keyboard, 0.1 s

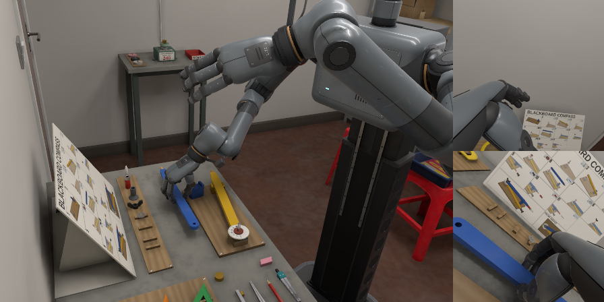R -107 741 1006, -2 100 5, -91 0 -41, 22, tips 17 27 123, 25 65 125, 6 66 124, -13 41 58. L -6 233 689, -42 64 65, 83 -2 55, 96, tips 17 13 122, 29 -106 124, 6 -107 125, -18 -107 121. Camera 791, 3 49 87, 100 -6 0

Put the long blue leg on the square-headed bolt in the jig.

R> d18 r14 s6 q1 x15
